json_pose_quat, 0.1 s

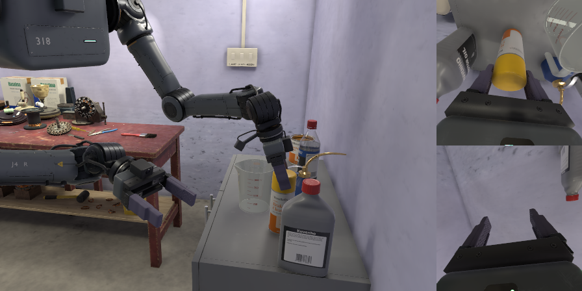R 509 -127 217, 96 -8 -26, 9 100 0, 84. L 611 228 161, 32 12 -94, -34 94 0, 65. Base. Camera 849 -547 520, -47 82 -32, 86 50 1
{"right": {"position": [0.509, -0.127, 0.217], "rotation": [0.607, 0.036, 0.793, -0.025], "gripper": 0.084}, "left": {"position": [0.611, 0.228, 0.161], "rotation": [0.168, -0.172, 0.970, 0.031], "gripper": 0.065}, "base": [0.000, 0.000, 0.000]}

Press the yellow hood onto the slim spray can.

{"left": {"position": [0.611, 0.228, 0.160], "rotation": [0.169, -0.172, 0.970, 0.031], "gripper": 0.053}}
